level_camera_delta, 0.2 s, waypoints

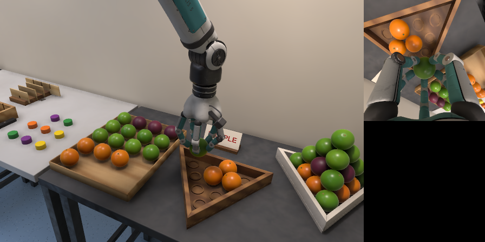R 64 422 628, -1 100 0, -83 -1 56, 45, tips 0 -30 146, 29 -9 147, 18 26 146, -18 25 146, -29 -9 146. Base. Camera 1404, 2 49 87, 100 -4 0

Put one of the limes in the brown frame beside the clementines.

R552503493500499499485t500511496i485505494m492488494r508488494l515505494 B500500500
